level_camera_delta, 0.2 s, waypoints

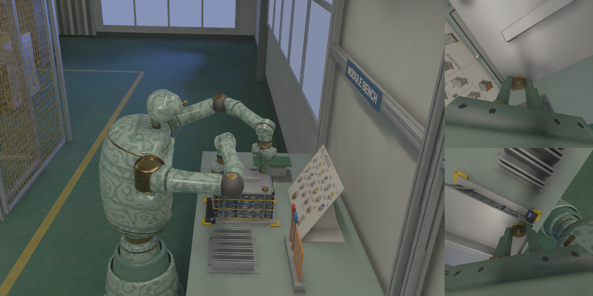R 28 970 1663, 0 100 -1, -78 0 -62, 28. L 210 970 1824, 0 100 0, -74 0 68, 27. Base. Camera 1155, 1 43 90, 100 -2 0

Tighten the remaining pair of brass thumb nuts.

R500500500500546500472 L500500500500548499473 B500500500
